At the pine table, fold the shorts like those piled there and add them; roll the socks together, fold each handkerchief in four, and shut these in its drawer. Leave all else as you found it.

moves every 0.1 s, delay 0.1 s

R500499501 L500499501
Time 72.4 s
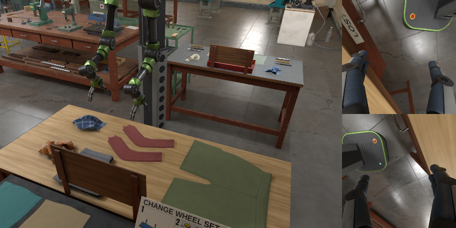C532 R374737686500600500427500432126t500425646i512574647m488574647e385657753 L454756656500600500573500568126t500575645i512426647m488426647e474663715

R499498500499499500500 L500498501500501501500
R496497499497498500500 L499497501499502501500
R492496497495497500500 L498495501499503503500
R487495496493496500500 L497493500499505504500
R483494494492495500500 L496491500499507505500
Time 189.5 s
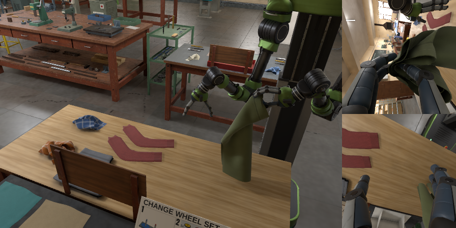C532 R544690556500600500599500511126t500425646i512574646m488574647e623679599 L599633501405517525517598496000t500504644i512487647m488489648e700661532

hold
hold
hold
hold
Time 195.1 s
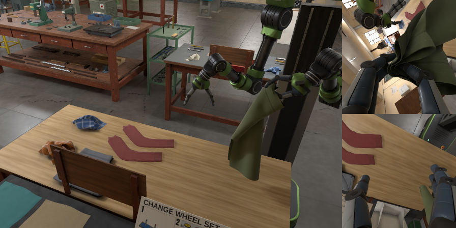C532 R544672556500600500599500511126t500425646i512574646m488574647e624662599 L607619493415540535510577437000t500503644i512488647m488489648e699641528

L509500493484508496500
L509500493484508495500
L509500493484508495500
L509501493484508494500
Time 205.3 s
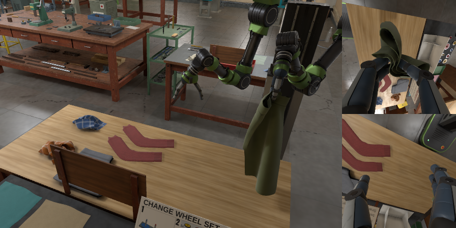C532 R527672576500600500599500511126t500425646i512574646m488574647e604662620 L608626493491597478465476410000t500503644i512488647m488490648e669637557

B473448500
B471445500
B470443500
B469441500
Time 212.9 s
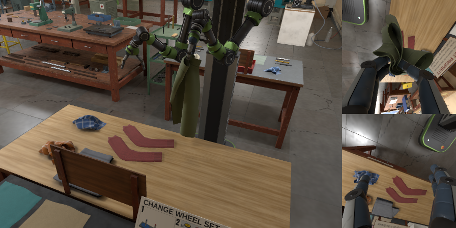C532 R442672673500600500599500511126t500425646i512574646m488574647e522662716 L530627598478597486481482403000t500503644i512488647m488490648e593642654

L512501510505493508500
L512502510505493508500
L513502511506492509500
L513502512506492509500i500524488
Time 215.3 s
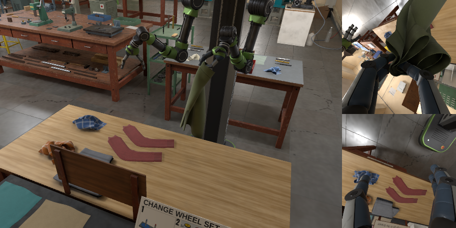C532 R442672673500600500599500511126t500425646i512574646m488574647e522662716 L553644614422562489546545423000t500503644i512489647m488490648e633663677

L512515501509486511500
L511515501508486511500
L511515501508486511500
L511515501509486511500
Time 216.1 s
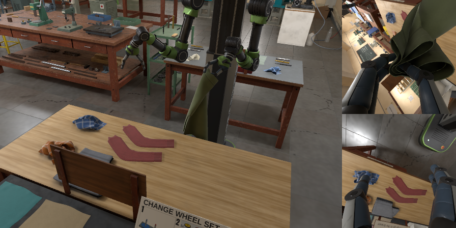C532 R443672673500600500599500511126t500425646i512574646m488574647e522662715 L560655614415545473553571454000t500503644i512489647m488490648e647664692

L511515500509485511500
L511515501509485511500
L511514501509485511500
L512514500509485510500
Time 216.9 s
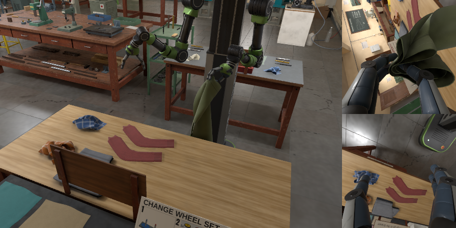C532 R443672673500600500599500511126t500425646i512574646m488574647e521662715 L567665612420534451543590490000t500503644i512489647m488490648e656662703

hold
hold
hold
hold
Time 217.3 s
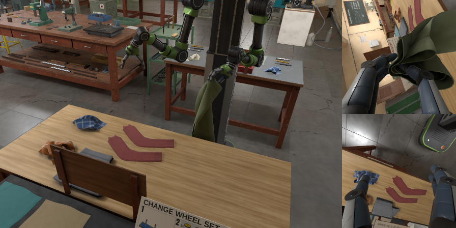C532 R443672673500600500599500511126t500425646i512574646m488574647e521662715 L567666612420533449542590493000t500503644i512489647m488490648e657662704

hold
L500499501
hold
hold
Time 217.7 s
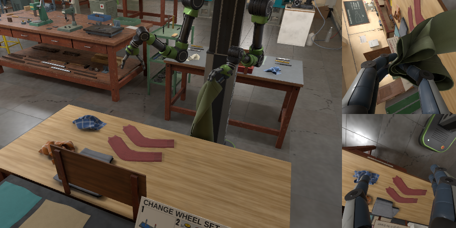C532 R443672673500600500599500511126t500425646i512574646m488574647e521662715 L567666612420533449542590493000t500503644i512489647m488490648e657662703

hold
hold
hold
L505504501504495504500
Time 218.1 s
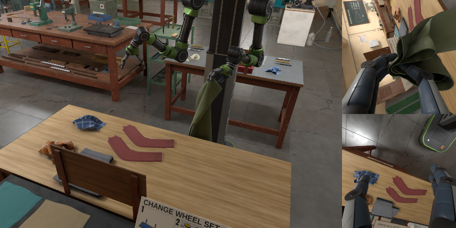C532 R443672673500600500599500511126t500425646i512574646m488574647e521662715 L567666612420533449542590493000t500503644i512489647m488490648e657662703

L508508500507489507500
L511512500509485509500
L512512500510484510500
L512513500510484510500
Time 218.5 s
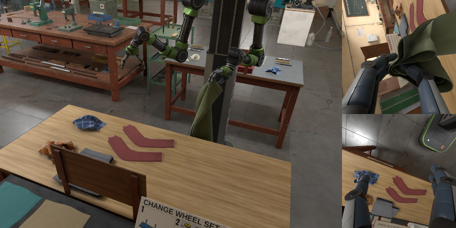C532 R443672673500600500599500511126t500425646i512574646m488574647e521662715 L569669612425532442535593505000t500503644i512489647m488490648e659661706

L512513499510484510500
L512513498510483510500
L512513498510483510500
L511512498511483510500
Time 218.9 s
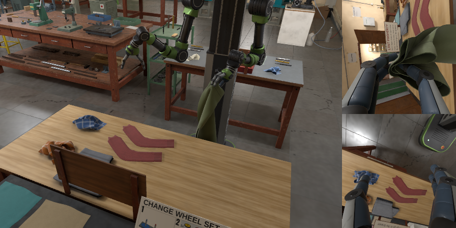C532 R443672673500600500599500511126t500425646i512574646m488574647e521662715 L574674611434531432522595522000t500503644i512489647m488490648e661660709

L511512498511484510500
L511512497511483510500
L511512497511483509500
L511511497511483509500
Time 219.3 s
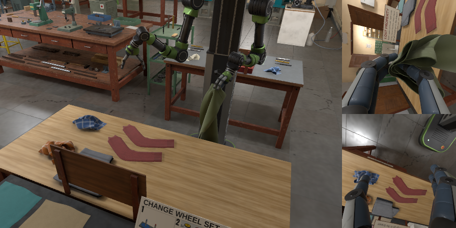C532 R443672673500600500599500511126t500425646i512574646m488574647e521662715 L577678609445534424504592538000t500503643i512489647m488490648e662660710

L512511496511483509500
L512511496511483509500
L512511496511483509500
L512510496511483509500
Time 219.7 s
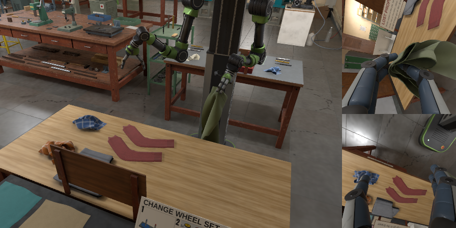C532 R443672673500600500599500511126t500425646i512574646m488574647e521662715 L581683608457540419486586549000t500503643i512489647m488490648e662660710

L512510496511483509500
L512509495511482509500
L513509495512482509500
L513508495512482509500
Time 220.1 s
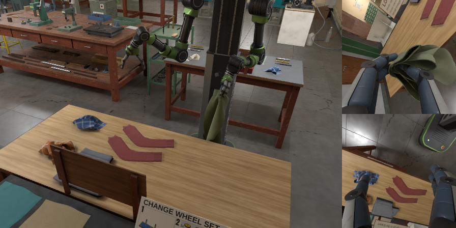C532 R443672673500600500599500511126t500425646i512574646m488574647e521662715 L585687606470547417466576555000t500503643i512489647m488490648e660660710

L514508495512483509500
L514507495512483509500
L515507495512482509500
L515506495512482509500
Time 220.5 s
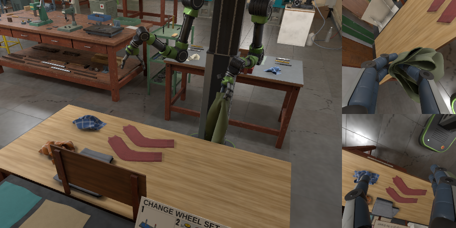C532 R443672673500600500599500511126t500425646i512574646m488574647e521662715 L590690603482557420447563557000t500503643i512489647m488490648e657661709

L516505495513482509500
L516503495513483509500
L516501495513483508500
L517501496513482508500
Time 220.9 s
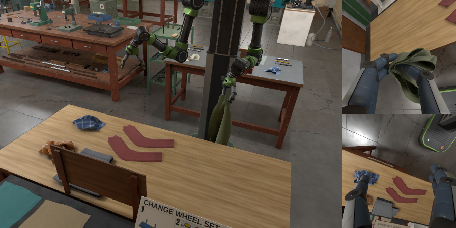C532 R443672673500600500599500511126t500425646i512574646m488574647e521662715 L596692601492568427430548552000t500503643i512489647m488490648e654662707

L517501496513482508500
L517501496513482508500
L517501497513483508500
L517500497512484508500
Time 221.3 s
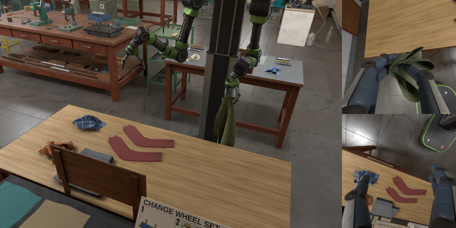C532 R443672673500600500599500511126t500425646i512574646m488574647e521662715 L601693600500578438416533542000t500503643i512489647m488490648e650663704

L516500497512484508500
L516500497512485507500
L515500498512485507500
L515499498511486506500
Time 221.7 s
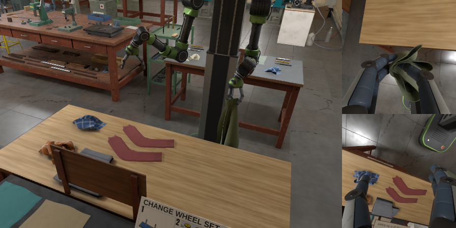C532 R443672673500600500599500511126t500425646i512574646m488574647e522662715 L607694599503587451406520529000t500503643i512489647m488490648e647664700

L514499498510487506500
L514499498510487506500
L513500498510488506500
L512500499509489505500
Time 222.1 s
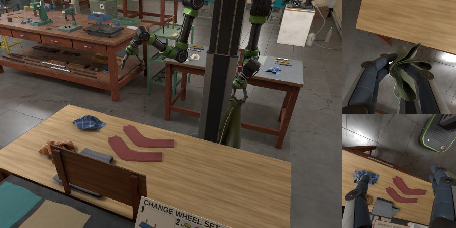C532 R443672673500600500599500511126t500425646i512574646m488574647e522662715 L612694598503593463402510516000t500503643i512489647m488490648e645664697

L512499498509490505500
L511499499508490505500
L511498499508490504500
L510499499507491504500
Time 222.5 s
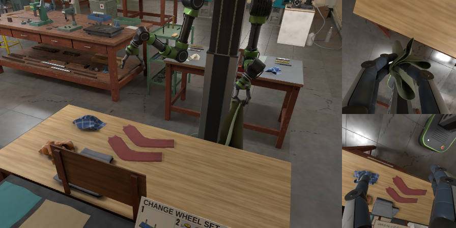C532 R443672673500600500599500511126t500425646i512574646m488574647e522662715 L615694597502596473400503504000t500503643i512489647m488490648e644664693

L509499499507492504500
L509499500507493504500
L508498500506493503500
L508498500505494503500
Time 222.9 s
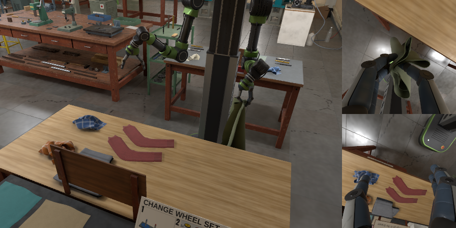C532 R443672673500600500599500511126t500425646i512574646m488574647e522662716 L618694597499598482400498495000t500503643i512489647m488490648e643664690

L506499500505495503500
L506499500504495502500
L505499500504496502500
L505499500503496502500
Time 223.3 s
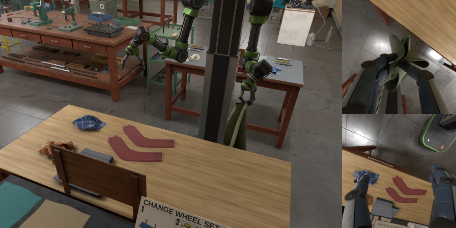C532 R443672673500600500599500511126t500425646i512574646m488574647e522662716 L620695597498599488401496488000t500503643i512489646m488490648e643665688

L504499500503497502500
hold
hold
hold
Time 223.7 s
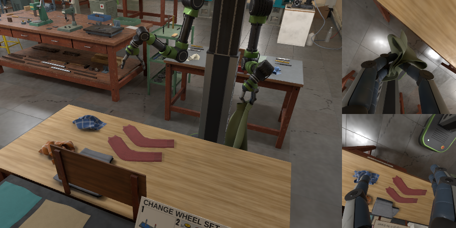C532 R443672673500600500599500511126t500425646i512574646m488574647e522662716 L621695596496599491401495485000t500503643i512489646m488490648e643665687

hold
hold
hold
hold
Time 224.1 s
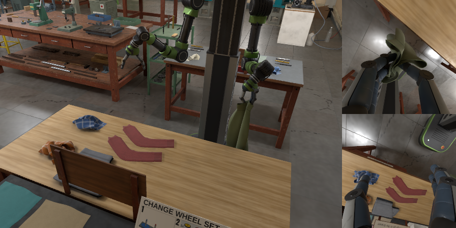C532 R443672673500600500599500511126t500425646i512574646m488574647e522662716 L621695596496599491401495485000t500503643i512489646m488490648e643665687

hold
hold
hold
hold
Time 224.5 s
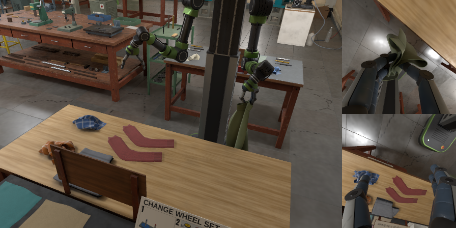C532 R443672673500600500599500511126t500425646i512574646m488574647e522662716 L621695596496599491401495485000t500503643i512489646m488490648e643665687

hold
hold
hold
hold
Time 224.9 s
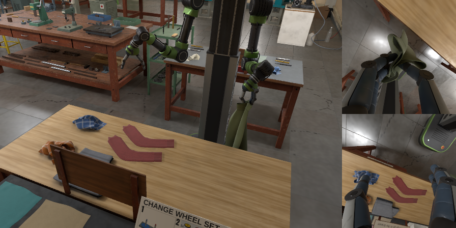C532 R443672673500600500599500511126t500425646i512574646m488574647e522662716 L621695597496599491401495485000t500503643i512489646m488490648e643665687

hold
hold
hold
hold
